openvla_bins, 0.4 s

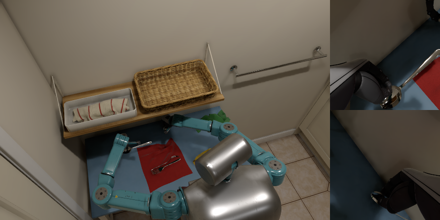R 10 108 1619, 1 58 82, -53 -69 50, 0, tips 16 43 122, 21 56 124, 4 57 124. L -229 220 1483, 6 69 72, 31 67 -67, 0, tips 16 -43 121, 22 -54 124, 4 -55 124. Base. Camera 1386, -3 -61 -79

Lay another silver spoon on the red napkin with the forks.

128 128 128 128 128 128 0 128 128 128 128 128 128 128 128 128 186 150 109 116 125 117 0 128 128 128 128 128 128 128 128 128 128 128 128
